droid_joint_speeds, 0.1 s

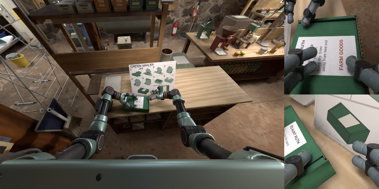R joints 26 1 54 60 -62 18, 635 -70 930, 38 76 -53, 82 -54 -18, 58, tips 0 -39 145, 12 37 146, -12 37 147. L joints 21 0 70 51 -86 -9, 549 56 951, 7 -77 -63, -98 5 -18, 40, tips 0 29 145, 12 -28 147, -12 -28 147. Torso joints 865. Base. Head 0 53. Camera 129 -1 1618, 60 0 -80, 0 -100 0

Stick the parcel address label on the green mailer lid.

[0.05, 0.00, -0.10, 0.03, 0.02, -0.05, 0.54, 0.000, 0.000, 0.000, 0.000, 0.000, 0.000, 0.000, 0.000, 0.000, 0.07, -0.04, -0.27, -0.03, 0.13, -0.14, 0.68, 0.000, 0.000, 0.000, 0.000, 0.000, 0.000, 0.000, 0.000, 0.000, -0.001, 0.000, 0.000, 0.00, 0.00, 0.00]
